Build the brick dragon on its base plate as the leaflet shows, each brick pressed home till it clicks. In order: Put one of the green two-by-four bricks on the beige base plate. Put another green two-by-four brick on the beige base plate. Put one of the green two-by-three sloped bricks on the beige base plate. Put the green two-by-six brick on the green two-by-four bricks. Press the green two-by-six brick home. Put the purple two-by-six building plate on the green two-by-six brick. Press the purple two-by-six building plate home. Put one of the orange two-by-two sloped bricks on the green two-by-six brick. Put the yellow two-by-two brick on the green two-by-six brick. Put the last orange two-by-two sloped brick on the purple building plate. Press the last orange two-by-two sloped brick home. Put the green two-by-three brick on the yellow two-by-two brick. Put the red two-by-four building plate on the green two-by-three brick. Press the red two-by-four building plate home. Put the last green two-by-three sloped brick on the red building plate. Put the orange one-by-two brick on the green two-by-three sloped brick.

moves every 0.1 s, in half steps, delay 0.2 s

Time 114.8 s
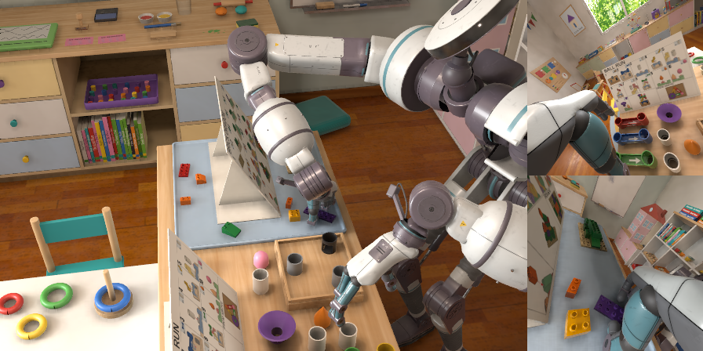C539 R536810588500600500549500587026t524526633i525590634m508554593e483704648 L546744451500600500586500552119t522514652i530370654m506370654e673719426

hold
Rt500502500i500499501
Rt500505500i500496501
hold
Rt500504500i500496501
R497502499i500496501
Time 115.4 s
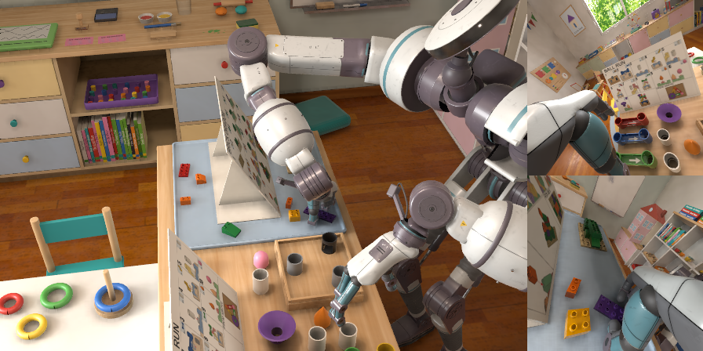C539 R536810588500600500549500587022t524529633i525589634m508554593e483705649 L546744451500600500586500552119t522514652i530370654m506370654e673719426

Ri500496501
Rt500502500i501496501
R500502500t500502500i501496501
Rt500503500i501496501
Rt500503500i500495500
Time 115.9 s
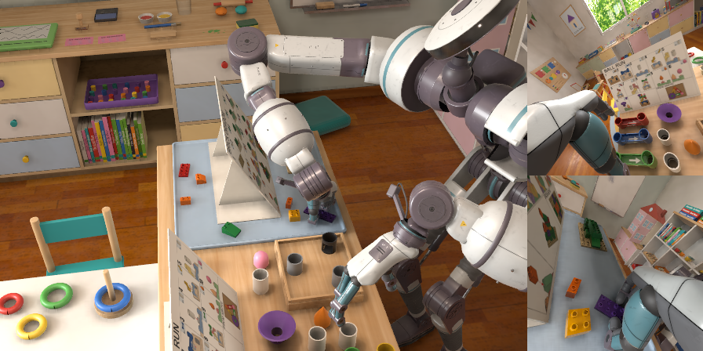C539 R536810588500600500549500587016t524533633i526583635m508554593e483705649 L546744451500600500586500552119t522514652i530370654m506370654e673719426

Rt500499500i500499500
Rt500501499i500498499m500500497
Rm500499496
Rt500504499i500496499
R500500500m500500496
Rm500500496
Rm500500496
Rm500500496
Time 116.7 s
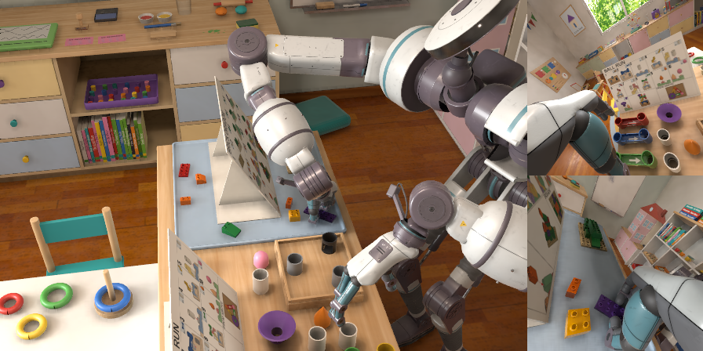C539 R536810588499600500549501587013t524534633i526580635m508554589e483705649 L546744451500600500586500552119t522514652i530370654m506370654e673719426

R500498500500504500500
R498494501500508500500m500501497
R498488501500514500500
R499484503500518500500
R498480505499524498500
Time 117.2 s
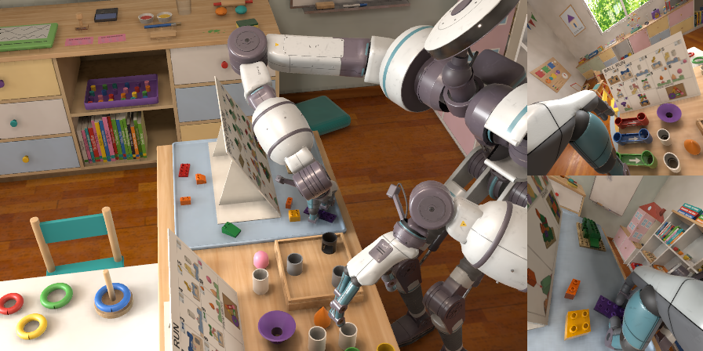C539 R536810588499600500552501586013t524534634i526580635m509554583e483705650 L546744451500600500586500552119t522514652i530370654m506370654e673719426

R497478510499528498500
R495478515500534500500e512496558
R495480519500536500500e514500565
R492482524500538500500e518498570
R493484531500538500500e523500577
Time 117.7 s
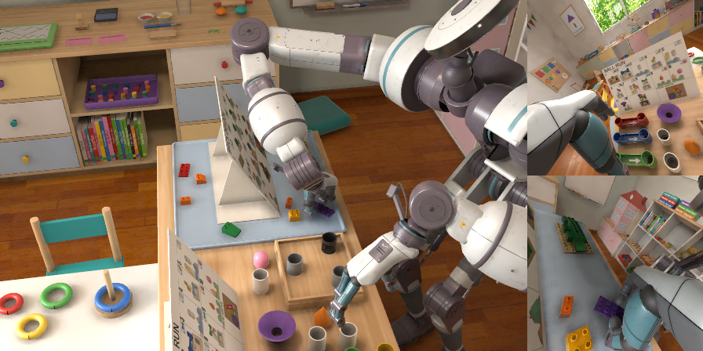C539 R535804590499600500570501571013t524534634i526580635m509555582e485703660 L546744451500600500586500552119t522514652i530370654m506370654e673719426

R491486531500538500500
R490492536499538498500
R489494538499538498500
R488494541500538500500
R488494541500538500500
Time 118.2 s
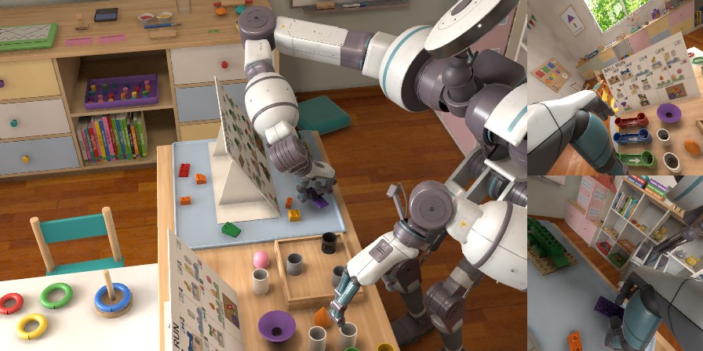C539 R533801597499600500590501543013t524534634i526580635m509555582e491702680 L546744451500600500586500552119t522514652i530370654m506370654e673719426

R490492540500536500500e548512586
R491490538500536500500e551514583
R490490536500538500500e556518579
R490490536502538499500
R493490537502538499500
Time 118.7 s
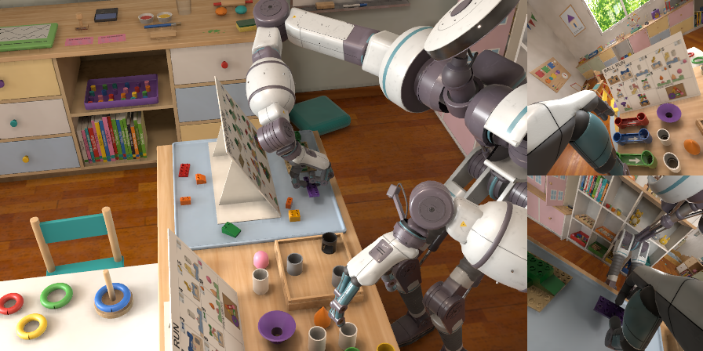C539 R530799608500600500600500510013t524534634i526580635m509555582e503705703 L546744451500600500586500552119t522514652i530370654m506370654e673720426

R495488536500538500500
R496484534498538501500
R496484534500538500500
R494484534500538500500
R495486536500536500500
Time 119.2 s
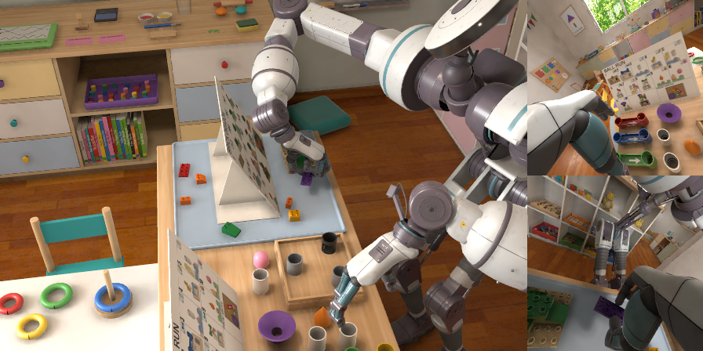C539 R528795617500600501597500474013t524534634i526580635m509555582e520708723 L546744451500600500586500552119t522514652i530370654m506370654e673719426

R495488538500536500500
R493488543500538500500
R493490548500538500500
R492494552500538500500
R490496557502538499500
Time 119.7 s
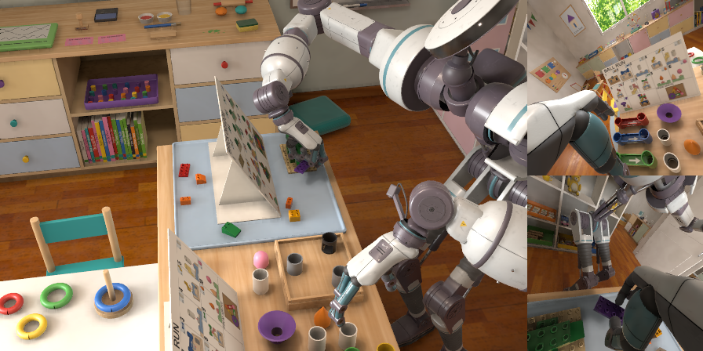C539 R527791627500600501582500443013t524534634i526580635m509555582e541715739 L546744451500600500586500552119t522514652i530370654m506370654e673719426

R488500564502538499500
R486504570500538500500e609528533
R486506570501538502500
R488508564503538501500
R490510553500536500500
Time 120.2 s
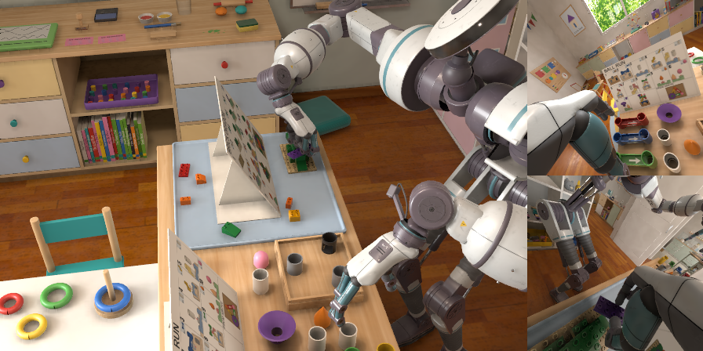C539 R524791642501600501557500418013t524534634i526580635m509555582e569725750 L546744451500600500586500552119t522514652i530370654m506370654e673719426

R492512542500534500500
R496512527500530500500
R496512517501526502500
R499510509501520502500
R500508504500514500500
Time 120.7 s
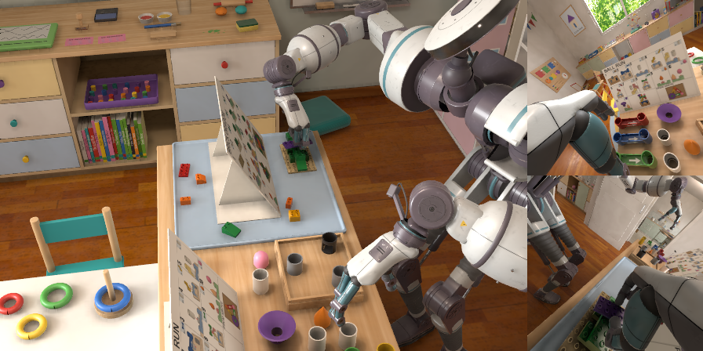C539 R521793655502600500528500404013t524534634i526580635m509555582e591729753 L546744451500600500586500552119t522514652i530370654m506370654e673720426

R500504500500508500500
R497502499500504500500
hold
R500500500
hold
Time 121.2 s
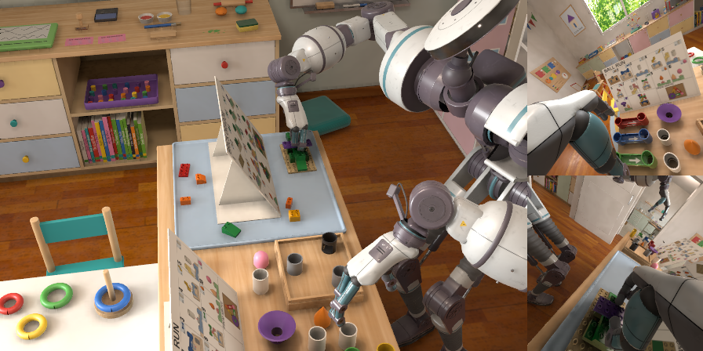C539 R521795657501600501517500401013t524534634i526580635m509555582e596730753 L546744451500600500586500552119t522514652i530370654m506370654e673720426

hold
R503500503503504497500
R507502506504506494500
R506504504503504497500
R503506501
R500506500
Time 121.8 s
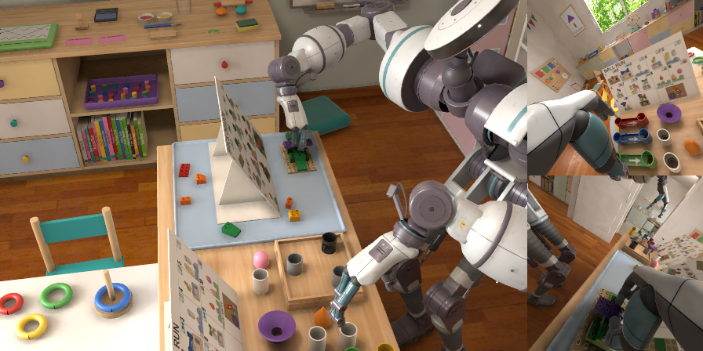C539 R522795657504600502514502401013t524534634i526580635m509555582e596730753 L546744451500600500586500552119t522514652i530370654m506370654e673720426

hold
hold
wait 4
R500502500499500498500
R499504498
R497506499
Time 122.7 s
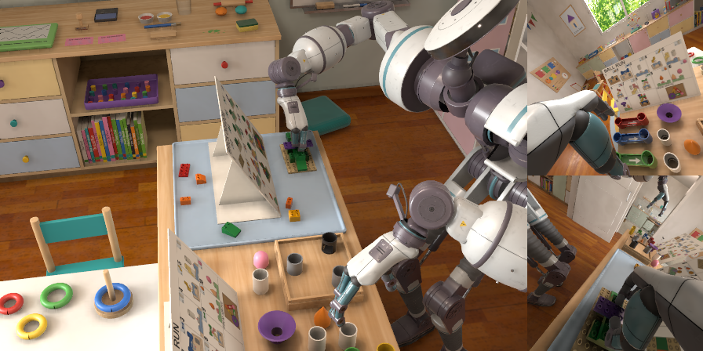C539 R522796657504600502514502401013t524534634i526580635m509555582e596730753 L546744451500600500586500552119t522514652i530370654m506370654e673720426

R498506501
R500506500
R500506500
R500508500
R500512500
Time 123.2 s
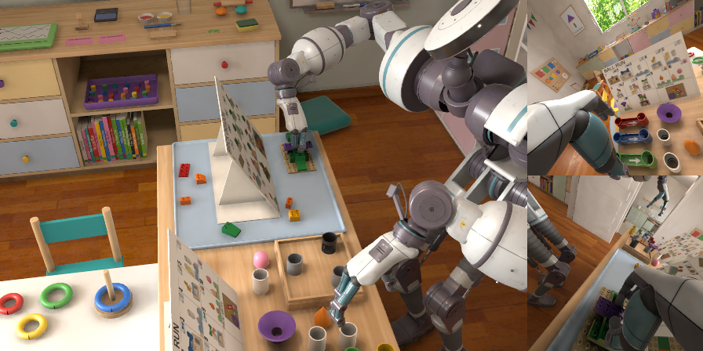C539 R522798657505600502514502401013t524534634i526580635m509555582e595730753 L546744451500600500586500552119t522514652i530370654m506370654e673720426

hold
R500510500
Re496494500
hold
hold
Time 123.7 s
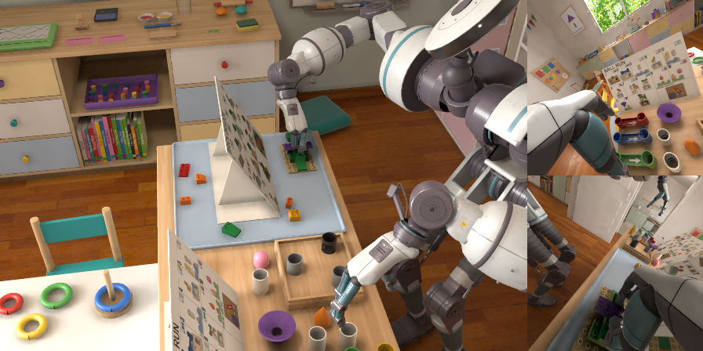C539 R522798657505600502514501401014t524534634i526580634m509555582e595730753 L546744451500600500586500552119t522514652i530370654m506370654e673720426

R500508500t500503499i500498500m500500499
R500506500t500501500i500499500
R500504500t500499500i500501500m500500501
R500502500m500500501
R500500500t500498500
R500496500t500498500i500502500
R500484500t500496500i499504500
R500470500t500494500i499508500m500500504
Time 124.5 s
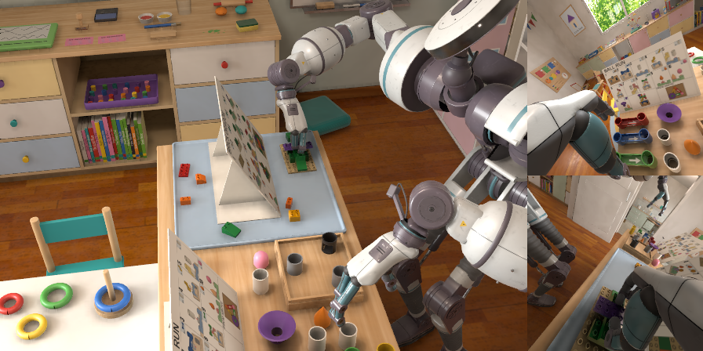C539 R522798657505600502514502401015t524532634i526580634m509555582e595729753 L546744451500600500585500552119t522514652i530370654m506370654e673719426

R500460500i499508501m500500507
R500458500m500500507
R502474499m500500506
R502492499m500500504
Ri500501500m500500503
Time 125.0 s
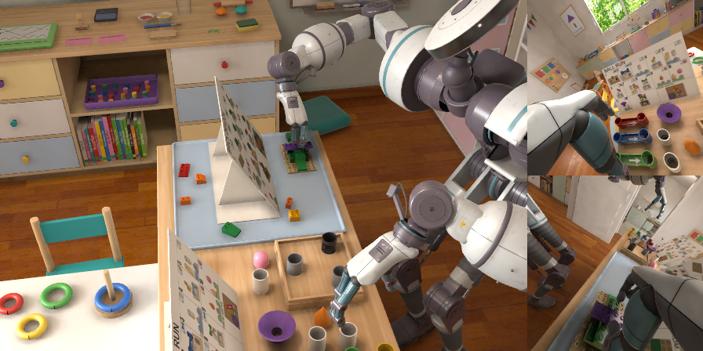C539 R522790657504600502514502401026t524526634i525589635m509554588e596729753 L546744451500600500586500552119t522514652i530370654m506370654e673719426

R498500501
hold
hold
Rt505502501i499504502m500500502
Rt532519503i499522509m499499518
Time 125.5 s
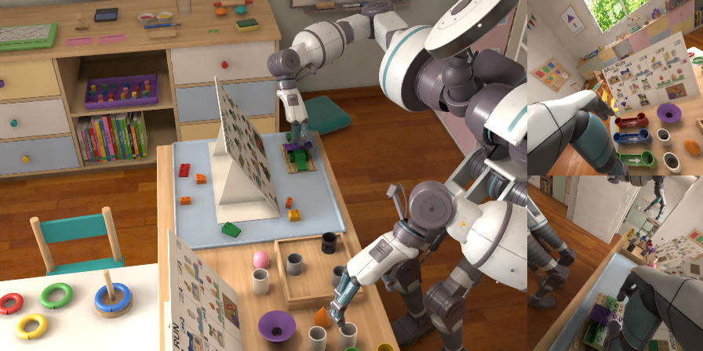C539 R522789657505600502514502401027t524526634i525591635m508554593e596729753 L546744451500600500586500552119t522514652i530370654m506370654e673719426

Rt555543494i502555504m497536555
Rt556566477i506568491m497600553
Rt528575461i510554482m499625516
Rt495564461i511532480m501594482
Rt484539473i508514488
